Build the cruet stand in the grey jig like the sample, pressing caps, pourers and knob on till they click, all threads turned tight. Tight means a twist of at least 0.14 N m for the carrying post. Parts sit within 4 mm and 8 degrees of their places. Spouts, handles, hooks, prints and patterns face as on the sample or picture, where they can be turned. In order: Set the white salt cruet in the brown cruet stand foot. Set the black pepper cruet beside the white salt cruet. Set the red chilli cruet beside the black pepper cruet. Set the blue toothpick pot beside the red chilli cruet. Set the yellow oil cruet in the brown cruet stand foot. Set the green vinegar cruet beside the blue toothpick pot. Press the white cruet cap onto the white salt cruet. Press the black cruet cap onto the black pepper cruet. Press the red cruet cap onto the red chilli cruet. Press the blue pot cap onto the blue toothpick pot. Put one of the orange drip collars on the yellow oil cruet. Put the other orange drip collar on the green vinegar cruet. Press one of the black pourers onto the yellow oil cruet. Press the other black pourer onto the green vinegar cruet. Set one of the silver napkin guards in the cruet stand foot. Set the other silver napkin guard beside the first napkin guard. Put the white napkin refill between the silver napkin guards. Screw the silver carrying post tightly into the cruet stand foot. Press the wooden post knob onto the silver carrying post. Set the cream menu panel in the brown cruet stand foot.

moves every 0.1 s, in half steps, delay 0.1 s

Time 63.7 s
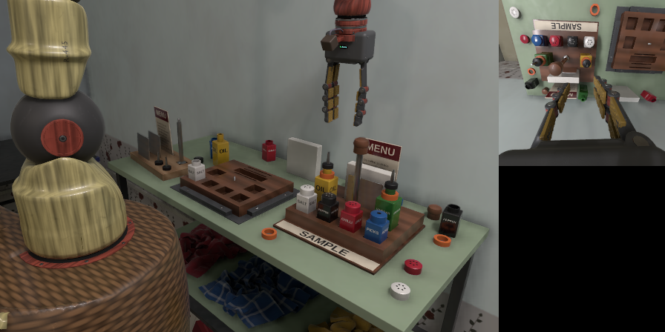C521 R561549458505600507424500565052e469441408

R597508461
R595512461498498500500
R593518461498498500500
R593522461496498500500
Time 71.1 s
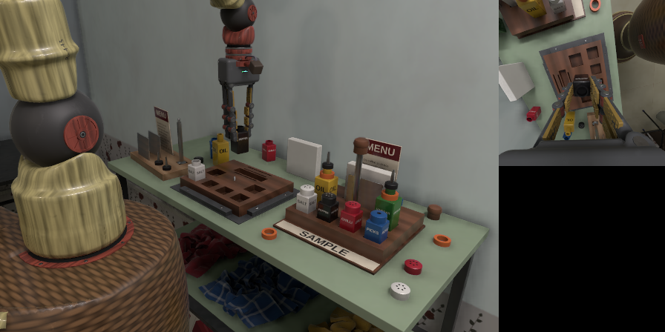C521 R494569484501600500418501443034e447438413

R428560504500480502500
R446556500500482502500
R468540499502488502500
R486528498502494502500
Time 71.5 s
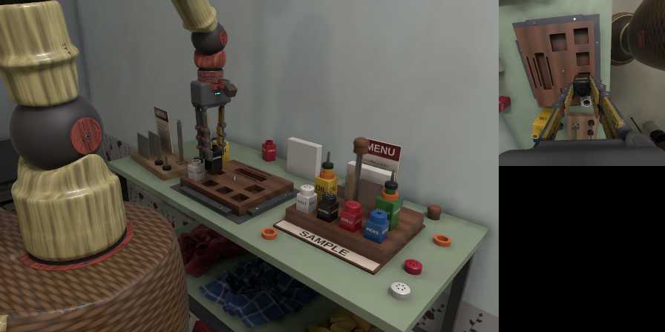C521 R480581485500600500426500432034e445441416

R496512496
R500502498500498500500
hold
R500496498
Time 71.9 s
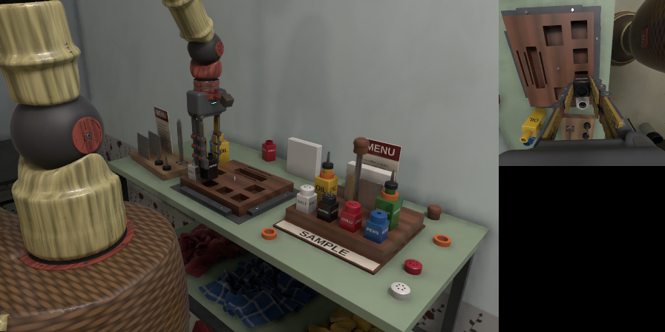C521 R478585485500600500429500430034e446442418

hold
hold
R502496496
R504498496
R504498496
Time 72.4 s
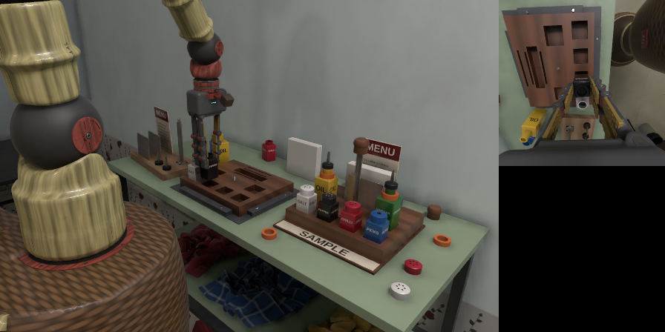C521 R478585485500600500429500430034e446442418

hold
hold
hold
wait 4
R500508496
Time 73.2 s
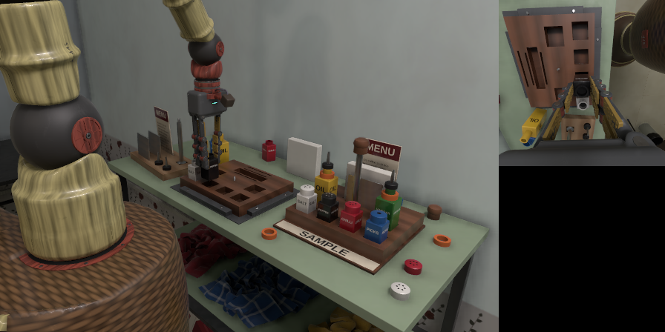C521 R479585485500600500429500430034e446442418

R500520494502500500500
R502528496
R502528496
R500522496
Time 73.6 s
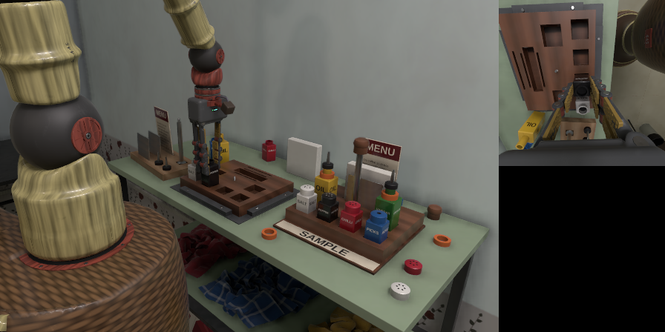C521 R479590485500600501429500430034e447444420

R500514498
R500506498
hold
hold
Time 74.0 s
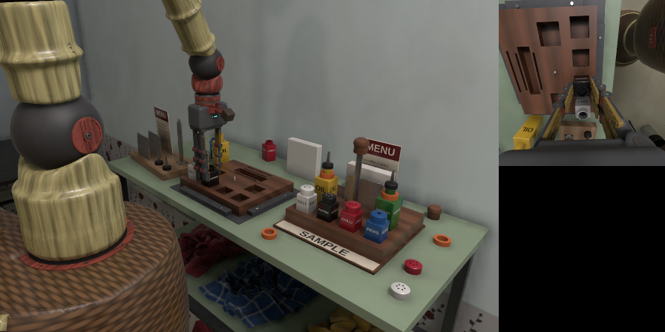C521 R479594485500600501429501430034e448445422

hold
R500498496500500500512
hold
hold
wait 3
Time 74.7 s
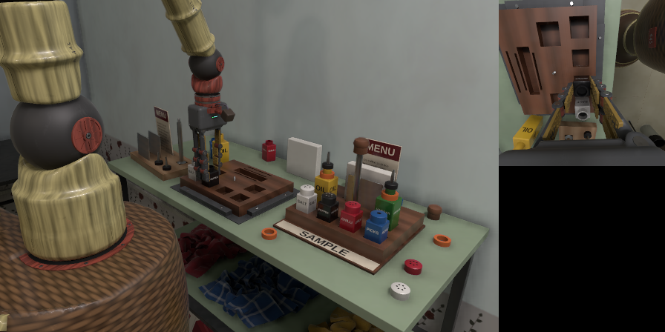C521 R479594485500600501429500430036e448445423

hold
hold
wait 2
R500474498
R502452500
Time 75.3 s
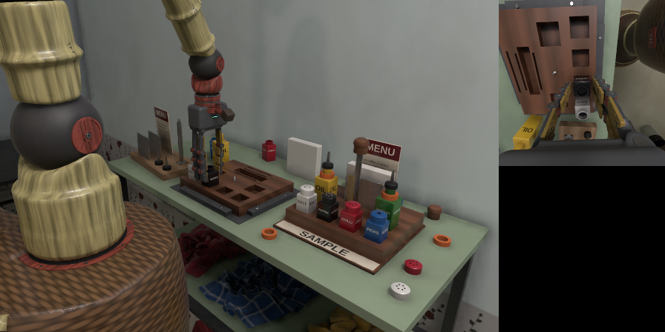C521 R479594485500600501429500430046e448445422

R506440506502490496500
R512442514504478494500
R523446533504470492500
R534454551502466490506
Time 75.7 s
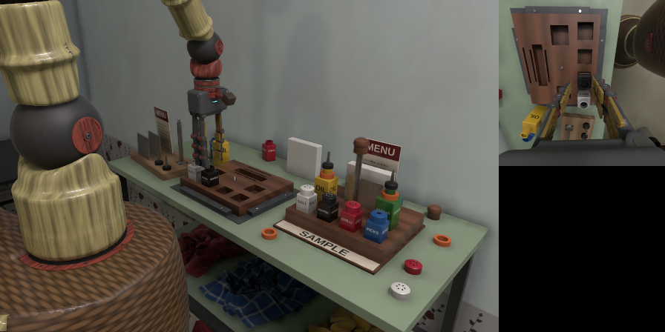C521 R480583486502600503434503425046e445441416

R540468561502464490500
R544480566502464488500
R546486566502466488500
R544492566502466488500
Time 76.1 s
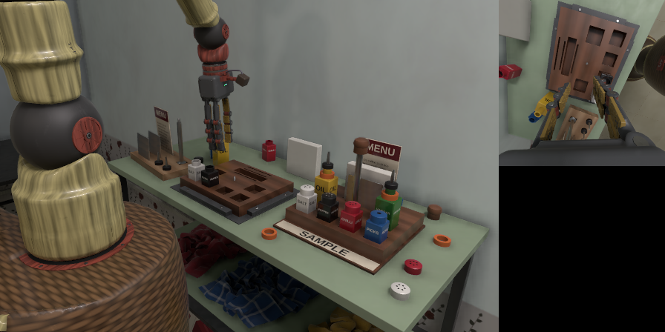C521 R488576499509599505456509410053e447442421

R544496566502466488500
R544500568502466486500
R546504568500466486500
R544506566500466486500
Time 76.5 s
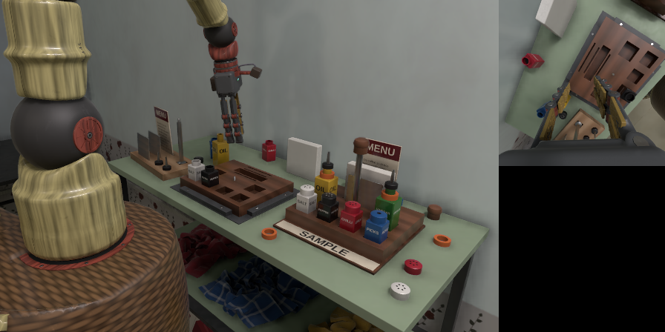C521 R497575514516598509481512402052e451446431

R544508566500466486500
R544510566500466486500
R544512566499466484500
R544514566499466484500
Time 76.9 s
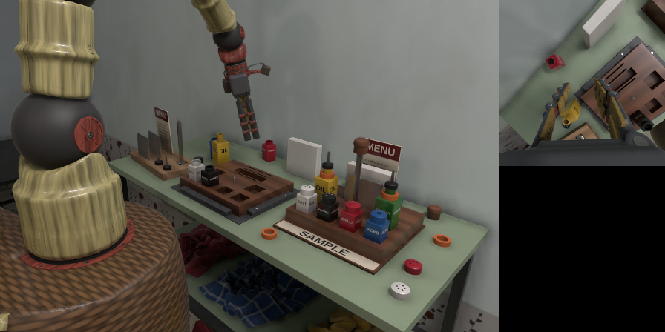C521 R507578529523597512508511401052e455452441

R542518565499466484500
R542520563497466484500
R536520555496470486500
R529520543498476488500
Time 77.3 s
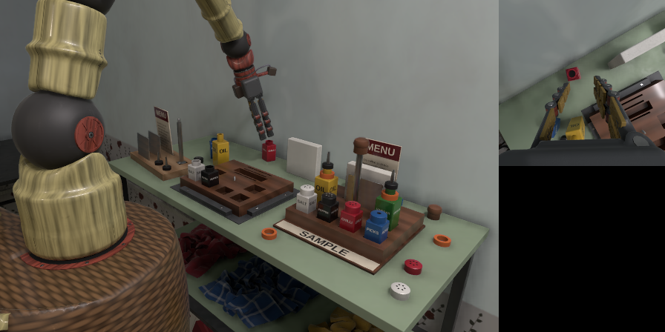C521 R516582544530594516534505406052e460460452

R519516527500484492500
R510510514500490494500
R504504504
hold
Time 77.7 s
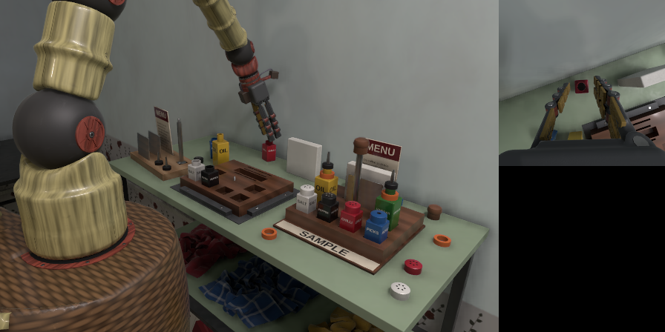C521 R521586551533593518546501411052e462465457

R502498496
hold
hold
R500496498
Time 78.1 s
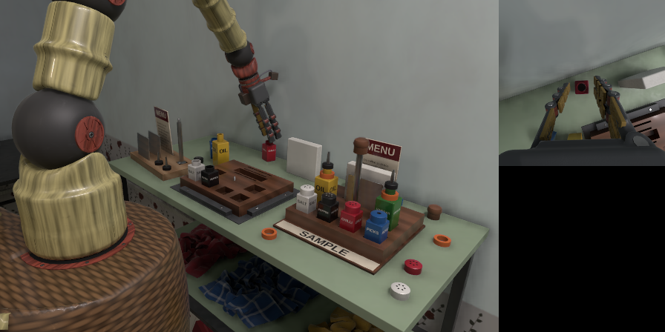C521 R521587551534592518546501411052e462465457

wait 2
R500512498500498500500
R498528498502498500500
R498540496
R500538496500500500479
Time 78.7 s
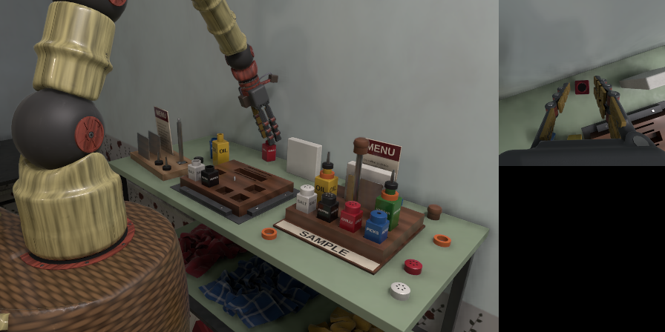C521 R521590551534592519547501412052e462467458

R500528496
R500516498
hold
R500500496
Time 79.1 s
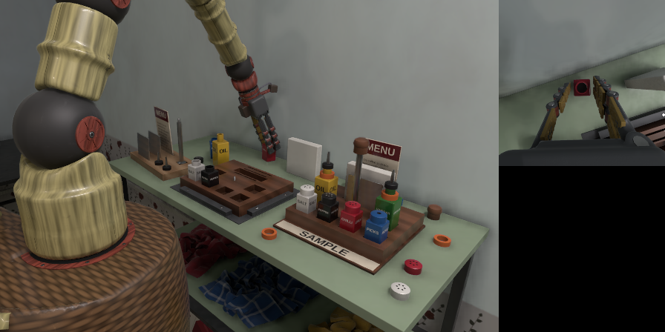C521 R521598551534592519547501412043e463470461

hold
hold
hold
R495486484502506500496
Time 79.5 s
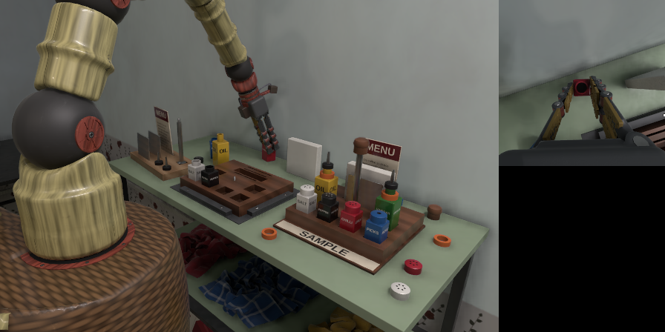C521 R521597551534592519547501412035e463470461

R489476470502514500500
R482462453500522500500
R476460437498530500500
R470458427500536500500
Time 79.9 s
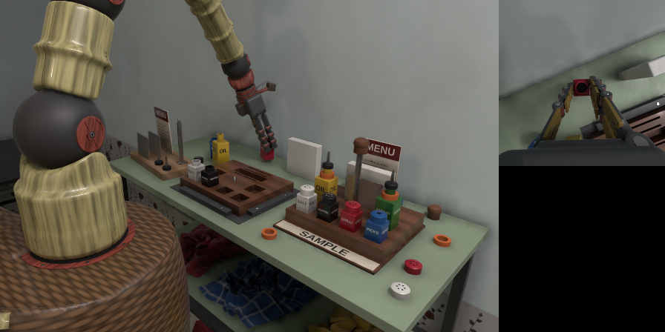C521 R518593544536592515536502407034e459464455

R469460421498536500500
R467460419498538500500
R467462417498538500500
R467466415498538502500
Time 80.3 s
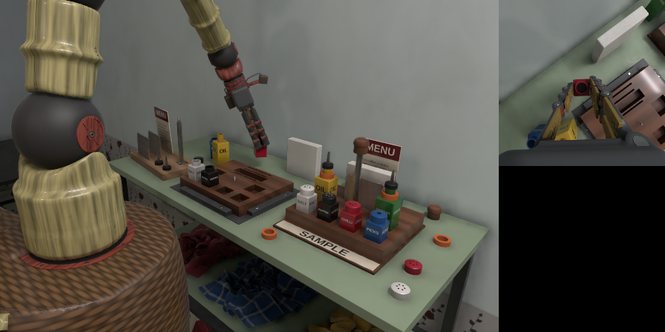C521 R512586530539592507513502401034e455458447

R467466415498538502500
R465468415498538500500
R465472415498538500500
R465476413498540502500
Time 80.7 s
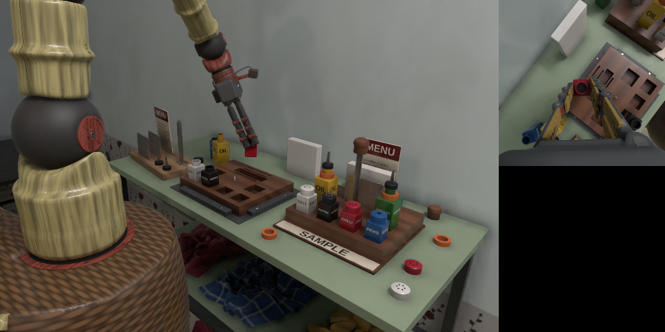C521 R504579512539592496486502401034e449451437

R465478413498540502500
R465482413498538502500
R463488411498538502500
R463502411498538500500
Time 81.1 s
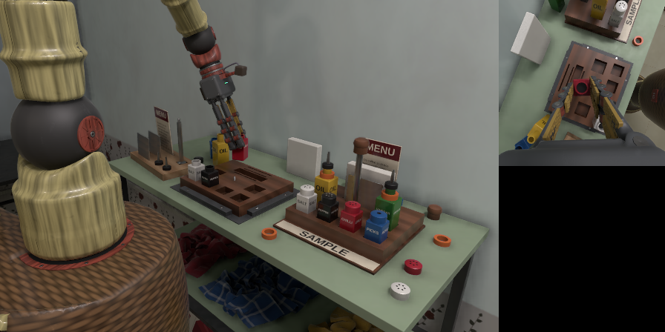C521 R496575494535592486459502409034e445446427

R465516417498538500500
R472530435498534502500
R483538457500528502500
R491538476500520502500
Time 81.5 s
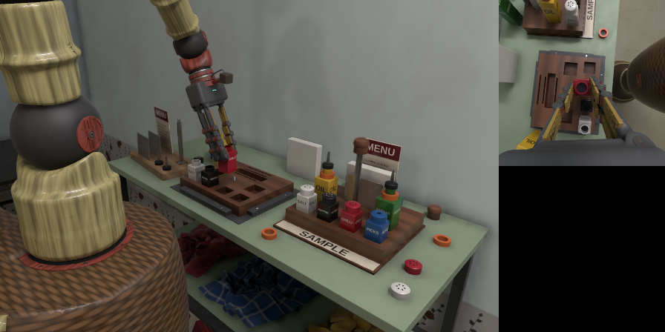C521 R489580477529592476434501425034e443445422

R496526488500512500500
R500508494500506500500
R500500496
hold
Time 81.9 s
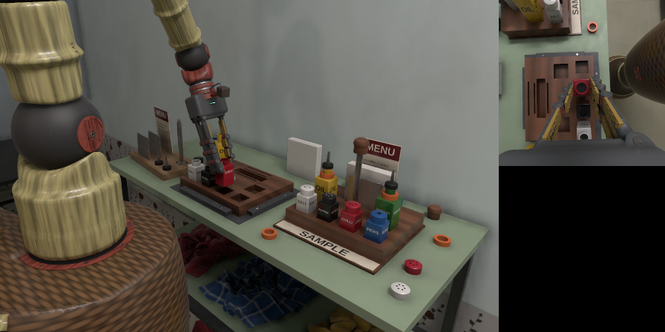C521 R488585475527593473428500430034e445446425

hold
hold
hold
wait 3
R500508496
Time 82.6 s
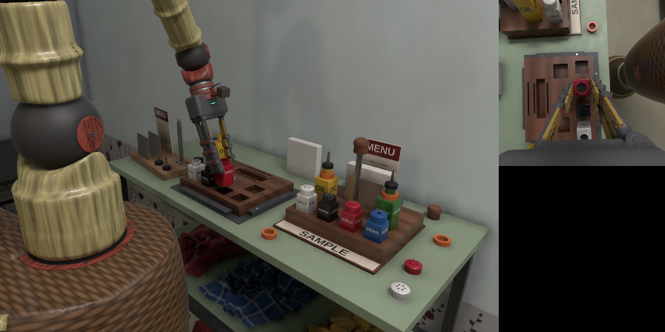C521 R488585475527593473428500430034e445446425

R500522496
R500530496
R500528498
R500522498
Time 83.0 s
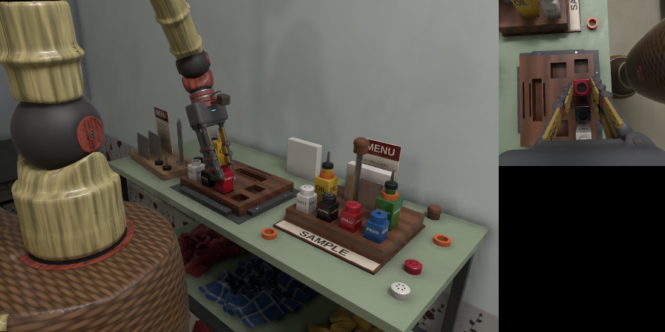C521 R488591475527592473428500430034e446449428

R500516496
R500508496
hold
hold
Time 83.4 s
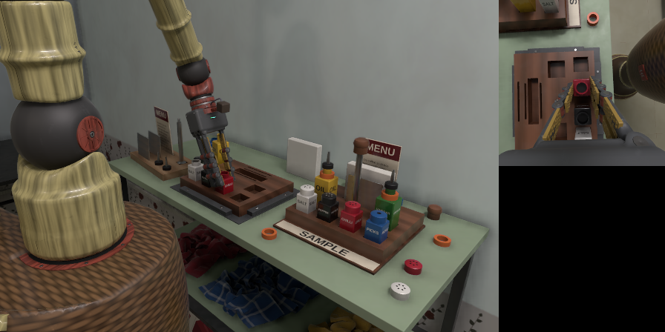C521 R488594475527593473428500430034e446450430

hold
R500496498500500500512
hold
hold
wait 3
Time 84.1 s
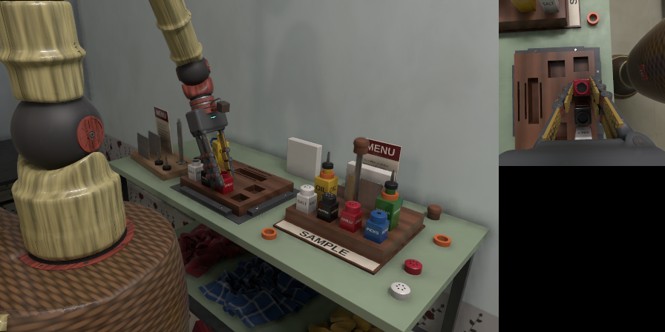C521 R488594475527592473428500430037e446450430

hold
hold
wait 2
R500476498
R500454500
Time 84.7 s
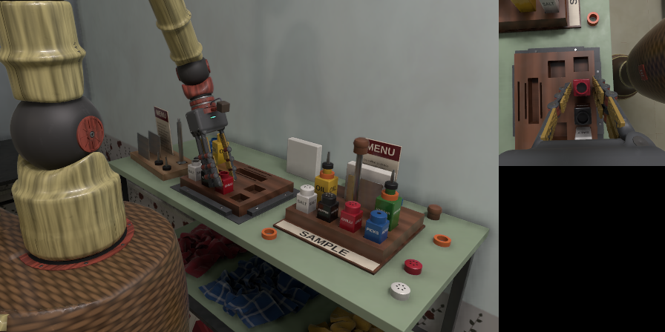C521 R488594475527592473428500430047e446450430

R500436510504506500500
R497432524508512502500
R494434550510514502500
R489444574510516504506
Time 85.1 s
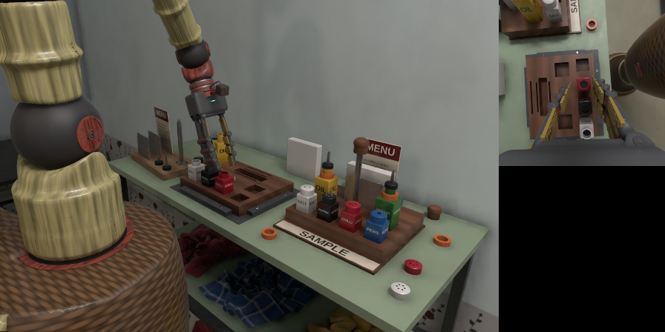C521 R487582478525593475426502433047e444445424

R487458590510518504500
R487468596512518504500
R487478598512518504500
R487484596512518504500
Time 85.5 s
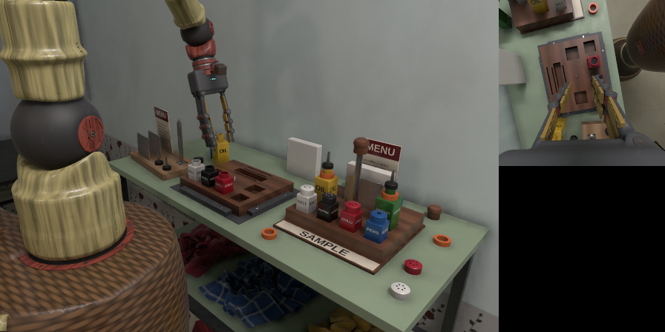C521 R485573496520596479418505443047e445446429

R487490598512518506500
R487496598514516506500
R487502600514516506500
R487506598512518506500
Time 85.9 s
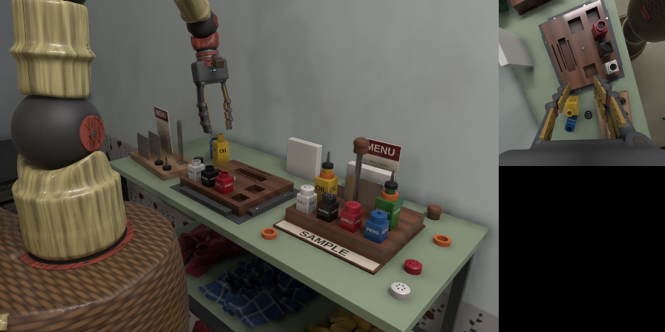C521 R482571518513598485411505455053e447450441

R487512598512518506500
R487518596514516506500
R487526594514516506500
R487534588514516506500
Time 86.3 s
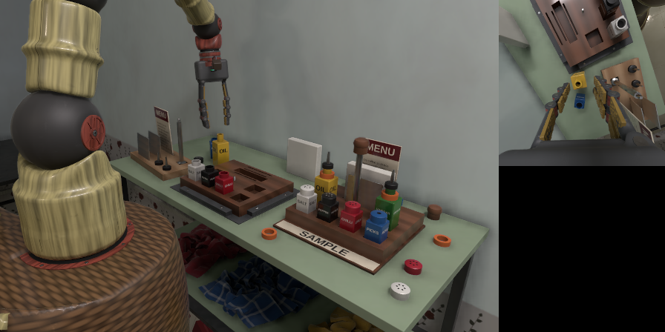C521 R479574540507599491406504467053e449459454

R490544572512514506500
R492546552510512506500
R497538526508508506500
R500524508506506504500
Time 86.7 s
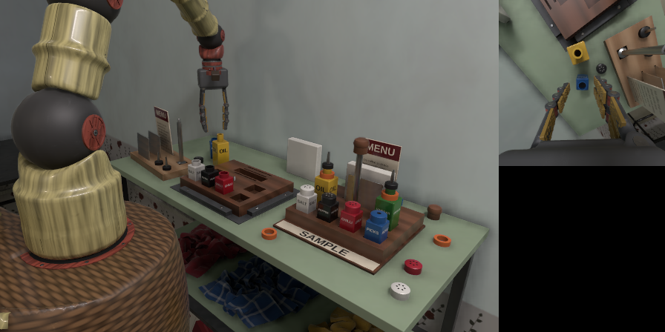C521 R476583556502600497402501478053e451469465

R502512498
hold
R500500496502500500500
R500498498
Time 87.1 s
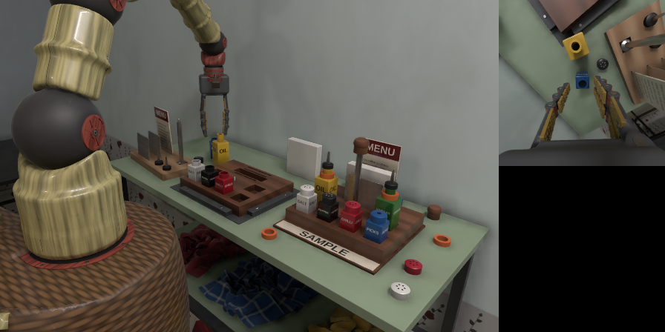C521 R476587558500600499402500481053e452471466

hold
hold
hold
R498512498
R496528500502502500500
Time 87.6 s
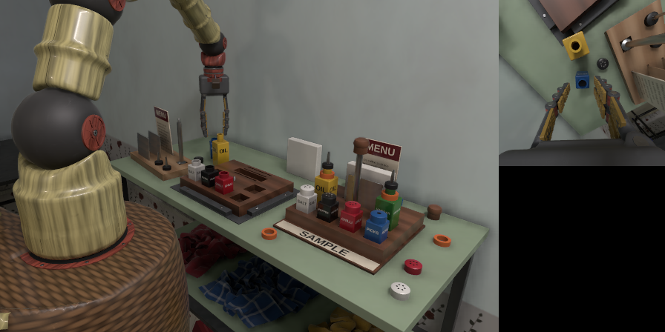C521 R476587558500600500402500481053e452471466

R498538498
R500536498502502500479
R500528498
R500516496500500500500
